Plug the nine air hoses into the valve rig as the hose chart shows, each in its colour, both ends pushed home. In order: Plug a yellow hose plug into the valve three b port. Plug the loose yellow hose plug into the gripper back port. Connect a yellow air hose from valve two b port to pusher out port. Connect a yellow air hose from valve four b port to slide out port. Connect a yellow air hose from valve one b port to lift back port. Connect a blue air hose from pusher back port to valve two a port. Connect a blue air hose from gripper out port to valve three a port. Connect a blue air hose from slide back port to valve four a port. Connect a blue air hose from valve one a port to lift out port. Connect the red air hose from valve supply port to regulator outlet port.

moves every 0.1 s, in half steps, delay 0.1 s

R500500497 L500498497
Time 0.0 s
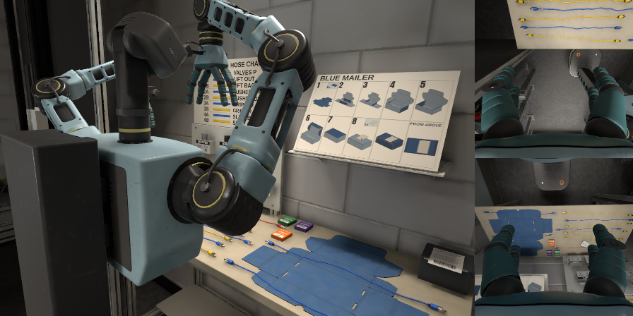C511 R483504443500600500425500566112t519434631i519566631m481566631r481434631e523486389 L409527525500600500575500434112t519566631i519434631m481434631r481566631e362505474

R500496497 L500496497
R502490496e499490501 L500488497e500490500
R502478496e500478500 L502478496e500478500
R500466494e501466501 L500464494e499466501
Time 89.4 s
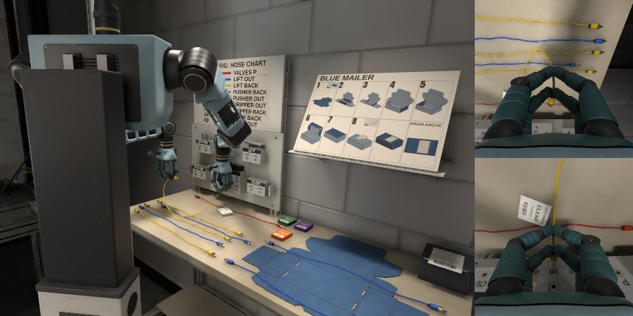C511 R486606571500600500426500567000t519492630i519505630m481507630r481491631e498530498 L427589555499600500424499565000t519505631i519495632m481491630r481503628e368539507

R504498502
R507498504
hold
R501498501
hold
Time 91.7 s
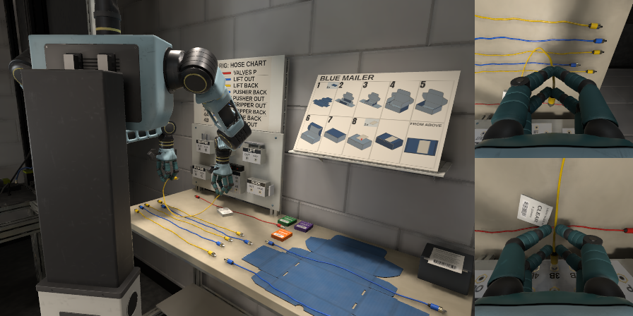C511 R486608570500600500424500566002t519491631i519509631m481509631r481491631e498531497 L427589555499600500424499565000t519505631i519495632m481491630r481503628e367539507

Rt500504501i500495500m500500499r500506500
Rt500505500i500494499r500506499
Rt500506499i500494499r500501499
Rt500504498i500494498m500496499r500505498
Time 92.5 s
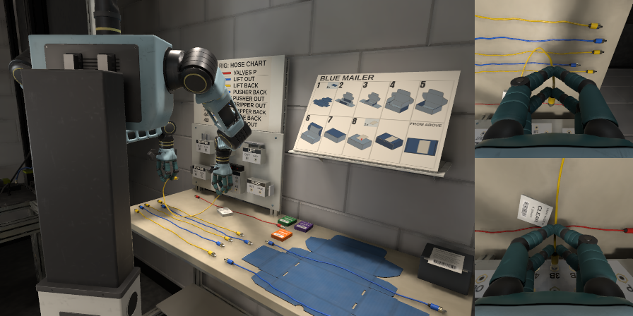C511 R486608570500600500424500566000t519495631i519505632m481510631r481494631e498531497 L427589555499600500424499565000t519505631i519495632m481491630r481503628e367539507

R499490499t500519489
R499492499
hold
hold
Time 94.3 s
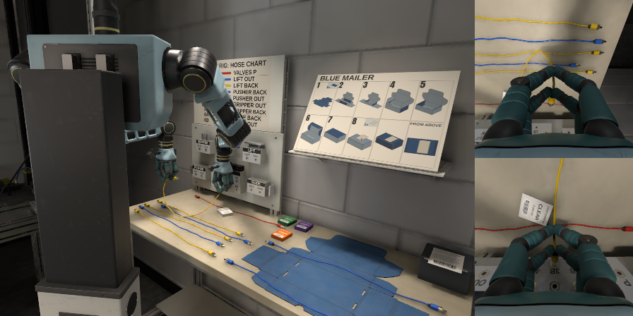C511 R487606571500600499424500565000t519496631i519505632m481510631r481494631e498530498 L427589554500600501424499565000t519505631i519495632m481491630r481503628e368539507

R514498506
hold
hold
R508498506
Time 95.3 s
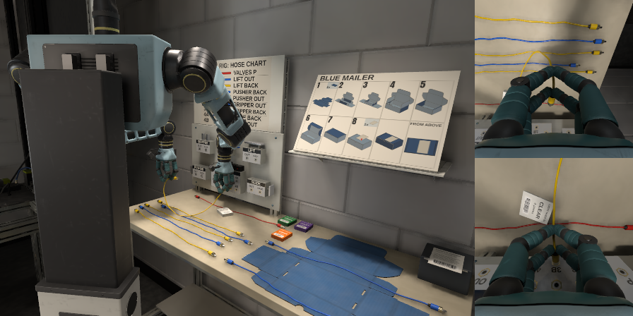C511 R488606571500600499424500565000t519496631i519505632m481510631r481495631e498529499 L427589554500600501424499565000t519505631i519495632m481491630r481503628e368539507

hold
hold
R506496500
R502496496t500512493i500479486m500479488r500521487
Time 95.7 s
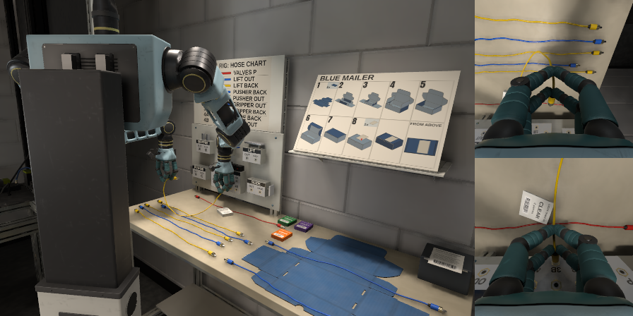C511 R488606571500600499424500565000t519496631i519505632m481510631r481495631e498529499 L427589554500600501424499565000t519505631i519495632m481491630r481503628e368539507

R502498496t500499498i500496495m500493496r500504496
R502494496t500490501i500509499m500504500r500491500
R496482490t500490501i500510500m500506500r500490500 L496498496
R488468481m500506500r500489500 L492498494
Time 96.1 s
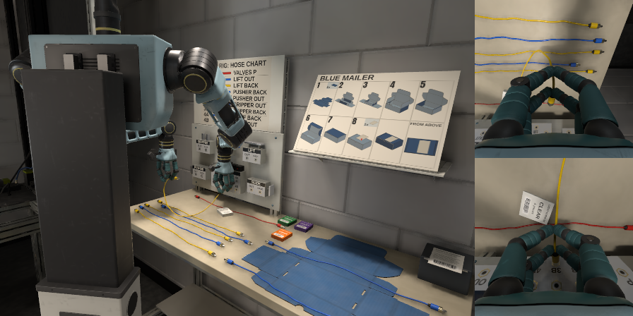C511 R488606571500600500424500565000t519492630i519507630m481511631r481493631e499530498 L427589555499600500424499565000t519505631i519495632m481491630r481503628e368539507

R474464467r500495500 L487498493500498500500
R462466457501500499500m500501500 L487498493
R446470441 L486498494503496500500
R431472427503500497500m500499500r500501500 L486498494
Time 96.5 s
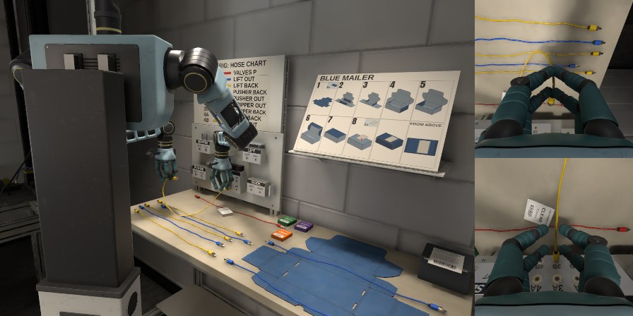C511 R484601566500600501424500566014t519484631i519515631m481517631r481484631e504532493 L426589554499600500424499565000t519505631i519495632m481491630r481503628e366539506

R416470412 L487498493
R408468397503500497500 L487498493500498500500
R411468386 L489498494500496500500
R421474379500500497500 L487498495
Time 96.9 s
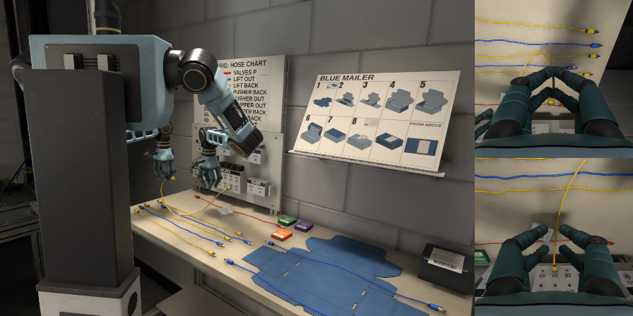C511 R471595552502600503424500566015t519484631i519515631m481516631r481484631e508536484 L424589553499600502423498564000t519505631i519495632m481491630r481503627e364540505

R445484384e520510451 L489500494
R466492394 L490500496500498500500
R483498430 L493500496
R494500464
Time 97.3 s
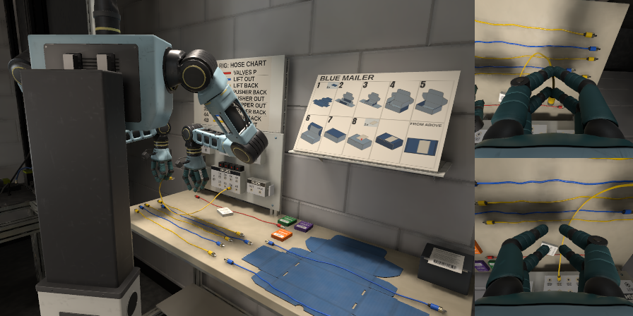C511 R460591532504600505424500566015t519484631i519515631m481516631r481485631e511538474 L422589553499600501422498562000t519505631i519495632m481491630r481503627e363541505

hold
hold
R499500499500500500500
hold
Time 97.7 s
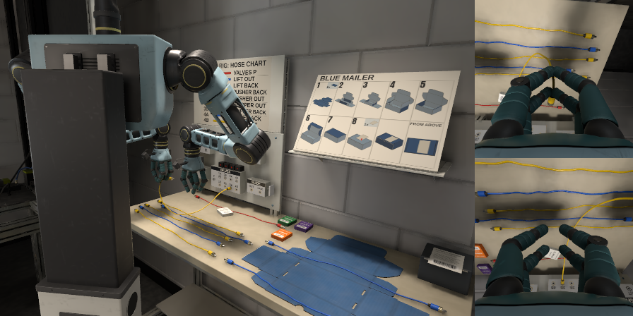C511 R460592528503600504424500566015t519484631i519515631m481516631r481485631e512538472 L422589553499600501422498562000t519505631i519495632m481491630r481503627e362541504

hold
hold
L499498499
R499500499
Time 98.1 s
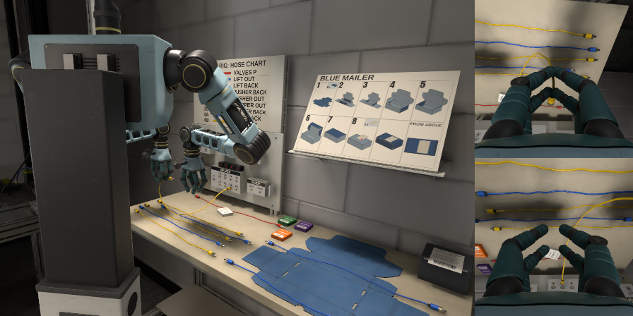C511 R460592528503600504424500566015t519484631i519515631m481516631r481485631e512538472 L422589553499600501422498562000t519505631i519495632m481491631r481503627e362541504

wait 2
B500499499
B500494492
B501483478
B502471463
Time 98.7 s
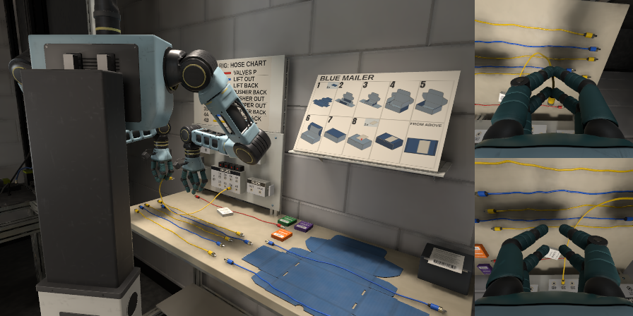C511 R461592528504600504425500566015t519484631i519515631m481516631r481485631e513538471 L423589553499600501422499563000t519505631i519495632m481491631r481503627e364541505

B502460449
B502452439
B501447432
B501444429
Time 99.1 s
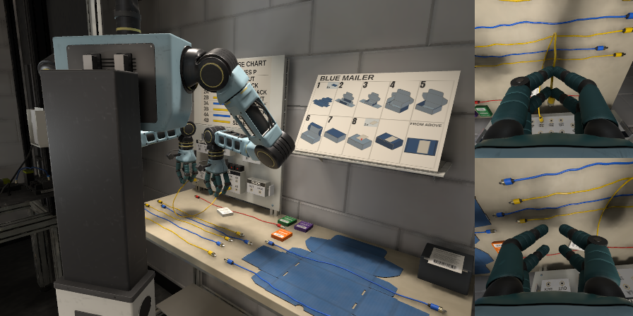C511 R489592519504600503435500576015t519484631i519515631m481516631r481485631e533538455 L455589549499600501432499573000t519505631i519495632m481491631r481503627e390541510

B501445430
B501449435
B501456443
B501465454
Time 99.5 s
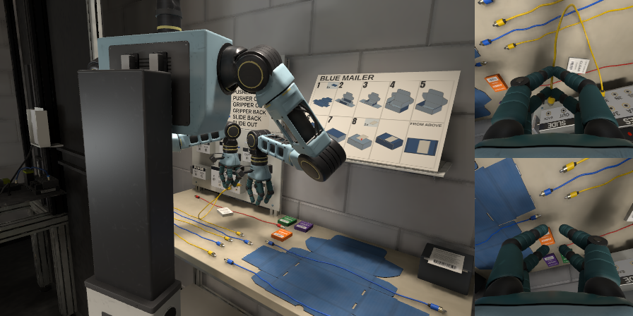C511 R527592498504600502452500588015t519484631i519515631m481516631r481485631e556538427 L500589534499600502448498586000t519505631i519495632m481491631r481503627e426541510

B501476468
B501488484
hold
hold
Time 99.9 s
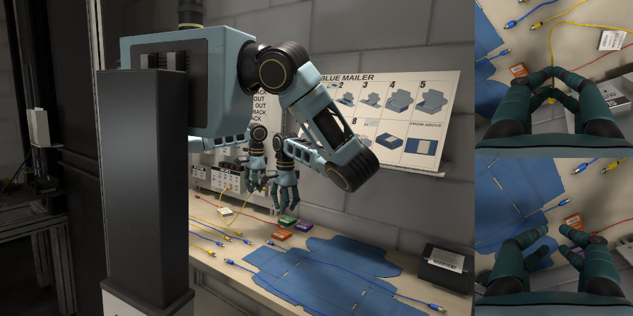C511 R543592485504600502461500592015t519484631i519515631m481516631r481485631e564538412 L520589524499600502457498590000t519505631i519495632m481491631r481503627e444541508

hold
hold
hold
hold
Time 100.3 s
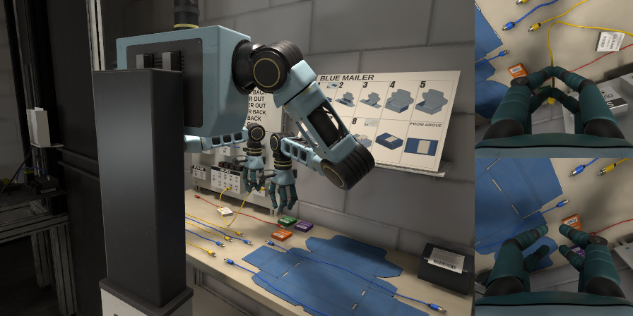C511 R541592486505600502461500592015t519484631i519515631m481516631r481485631e564538412 L518589525500600501457499590000t519505631i519495632m481491631r481503627e444541508

hold
hold
R490498501500496500500 L457498519501494499500
R484498501500492500500 L417498537503490500500
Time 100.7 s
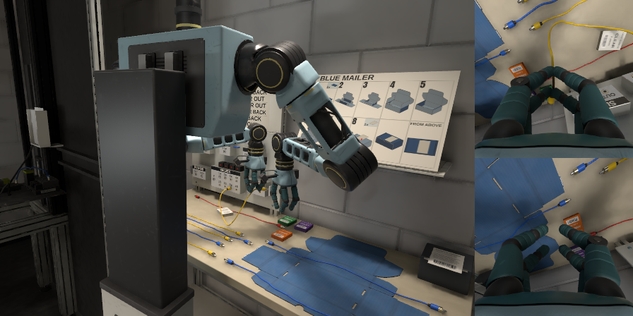C511 R542592485505600502461500592015t519484631i519515631m481516631r481485631e564538412 L519589524500600502457498590000t519505631i519495632m481491631r481503627e444541507

R479498501500488500500 L381496555504484502500
R476498501499486501500 L363498564504482502500
R476498501499484501500 L353496568504480502500
R476498501499484501500 L350496571504480502500
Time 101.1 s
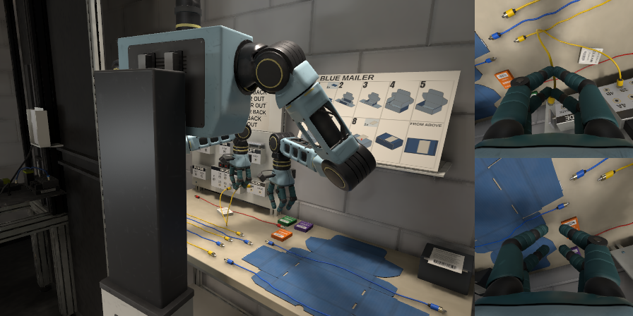C511 R540592486504600502456500590015t519484631i519515631m481516631r481485631e564538413 L502588533500600504450497586000t519505631i519495632m481491631r481503627e429544510

R476498501499484501500 L350496571506480503500e380488501
R473500501499484501500 L350496571506480503500e386480496
R473500501500484503500 L350498571506480503500
R473498501500482503500 L350496571506480503500
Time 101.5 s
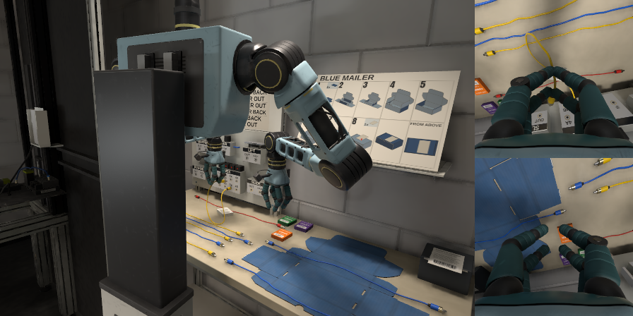C511 R535592486503600501447501585015t519484631i519515631m481516631r481485631e563539415 L475588546499600507439494579000t519505631i519495632m481491631r481503627e407542511

R473498501499482501500 L350496571507480504500
R476498501499482501500 L354492573507480504500
R477498499499484501500 L371474582507482507500e440456504
R477498499499484501500 L397450592507486510500e471462522
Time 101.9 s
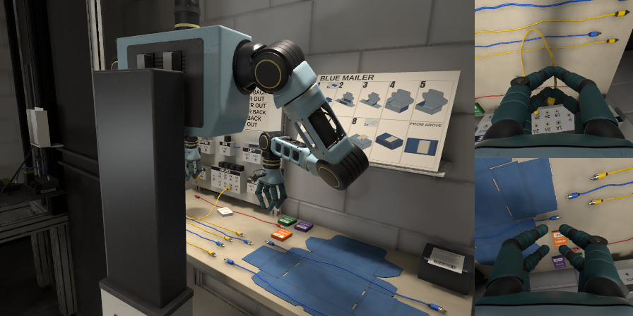C511 R530591487502600501438501578015t519484631i519515631m481516631r481485631e562539417 L449587559497599510430491571000t519505631i519495632m481491631r481503627e388534509

R479500501499486501500 L454418596508492517500
R482500501500486503500 L506398596508498520500
R484500501500486503500 L546400592507502519500
R484500501501486501500 L564418585505502514500
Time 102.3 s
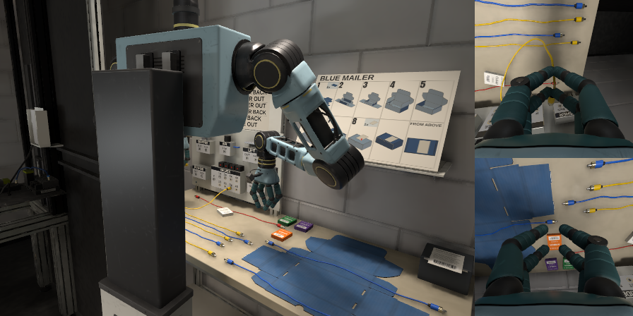C511 R526591487501600500431501572015t519484631i519515631m481516631r481485631e561540419 L437575576488598513427482566000t519505631i519495632m481491631r481503627e388529517

R484498498500488500500 L562450571504502510500
R484498498500490500500 L552474555r500486492
R489498497 L533490532
L515496513
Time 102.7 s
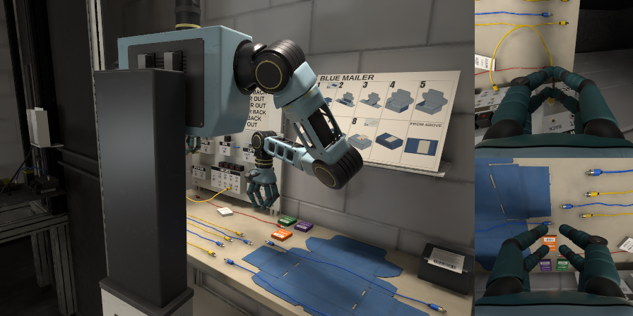C511 R524591488501600500425500567015t519484631i519515631m481516631r481485631e561540421 L447565590482597515429477567000t519505631i519495632m481491631r481502627e404525528

hold
hold
hold
hold
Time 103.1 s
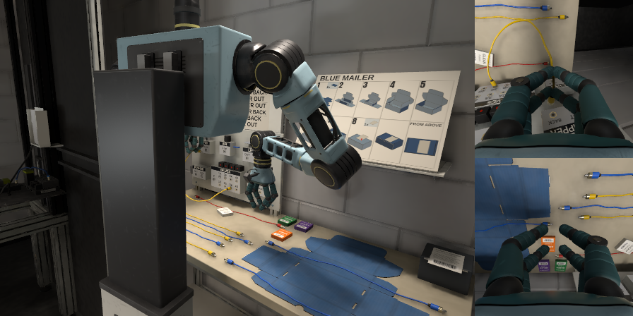C511 R523591488501600500425500566015t519484631i519515631m481516631r481485631e560540421 L449565592482597515429476567000t519505631i519495632m481491631r481502627e406525529

hold
L502500496
hold
hold
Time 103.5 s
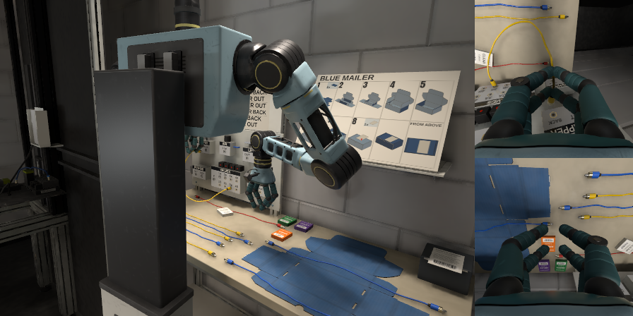C511 R523591488500600500425500566015t519484631i519515631m481516631r481485631e560540421 L449565592482597516429476567000t519505631i519495632m481491631r481502627e406525529

R503500497 L502498496
hold
hold
R500498497
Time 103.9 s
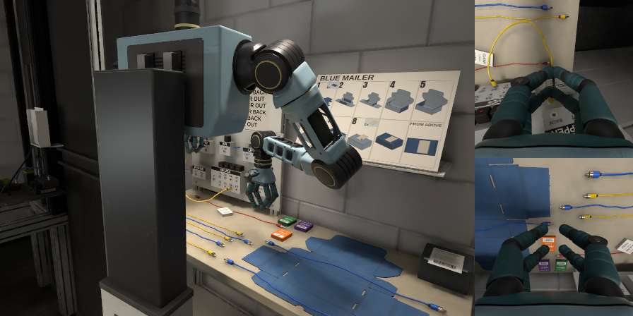C511 R523591488500600500425500566015t519484631i519515631m481516631r481485631e560540421 L449565592482597516429476567000t519505631i519495632m481491631r481502627e407525529

hold
hold
hold
hold
hold
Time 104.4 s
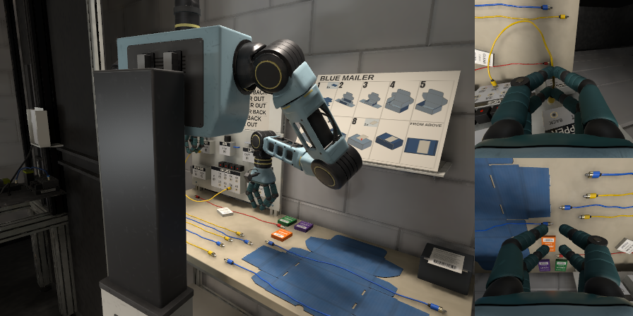C511 R523591488501600500425500566015t519484631i519515631m481516631r481485631e561540421 L449565592482597516429476567000t519505631i519495632m481491631r481502627e407525529

hold
hold
hold
hold
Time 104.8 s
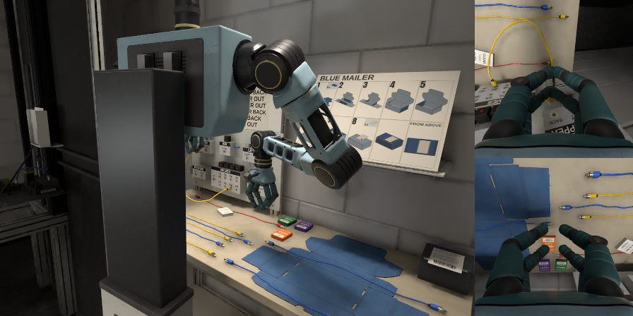C511 R523591488500600500425500566015t519484631i519515631m481516631r481485631e561540421 L449565592482597516429476567000t519505631i519495632m481491631r481502627e407525529

hold
hold
hold
hold
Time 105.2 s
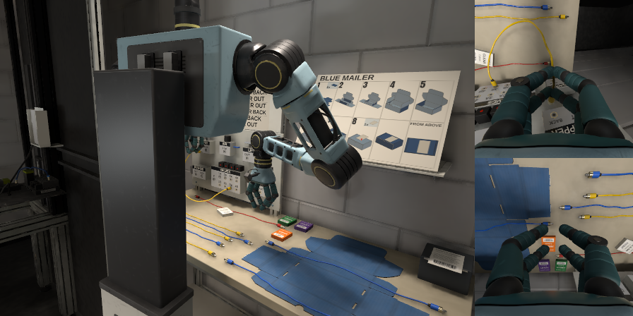C511 R523591488500600500425500566015t519484631i519515631m481516631r481485631e561540421 L449565592482597516429476567000t519505631i519495632m481491631r481502627e407525529

hold
hold
hold
hold
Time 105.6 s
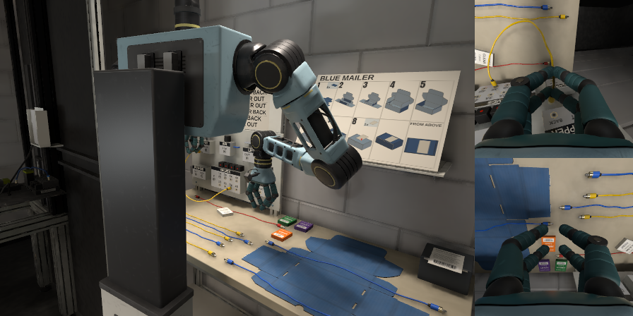C511 R523591488500600500425500566015t519484631i519515631m481516631r481485631e561540421 L449565592482597516429476567000t519505631i519495632m481491631r481502627e407525529

hold
hold
hold
hold
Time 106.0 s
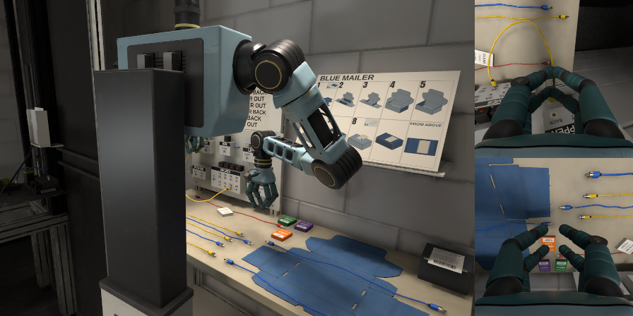C511 R523591488500600500425500566015t519484631i519515631m481516631r481485631e561540421 L449565592482597516429476567000t519505631i519495632m481491631r481502627e407525529

L497502494500498500500
L479528481496482496500
L460556464492462494500
L440582449488446490500
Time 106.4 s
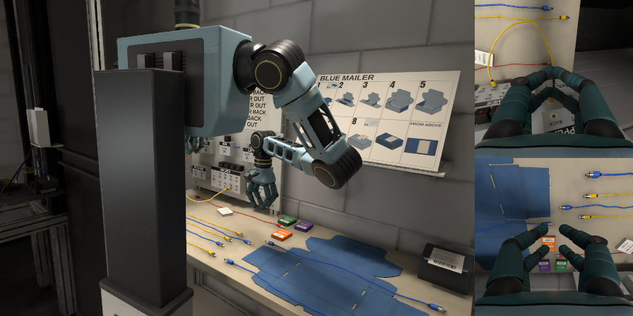C511 R523591488500600500425500566015t519484631i519515631m481516631r481485631e561540421 L449566591482597514427477565000t519505631i519495632m481491631r481502627e406525529

L434594442486438488500
L434592445488438487500
L445578450489446488500
L464548468493466493500
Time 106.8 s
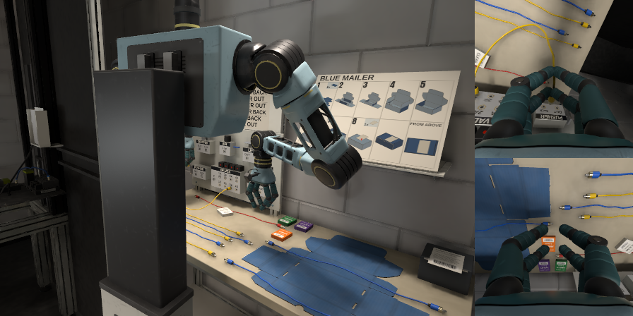C511 R523591488500600500425500566015t519484631i519515631m481516631r481485631e561540421 L438582582486599501408487537000t519505631i519495632m481491631r481502627e399531521

L485522484
hold
hold
hold
